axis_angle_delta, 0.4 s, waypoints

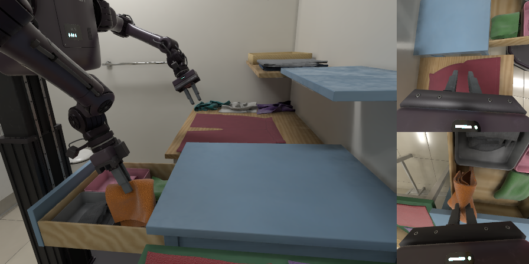R 301 -170 170, 40 -4 -91, -16 98 -11, 12. L 412 324 298, 45 -42 -79, -87 0 -50, 24. Base. Camera 574 -691 510, -14 93 -33, 99 14 -4

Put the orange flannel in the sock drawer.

right position: -0.1 1.1 -3.4; rotation: -0.71 -0.14 -0.69 3.5; gripper: 0.9
left position: 0.0 0.0 0.0
base: 0.0 0.0 0.0
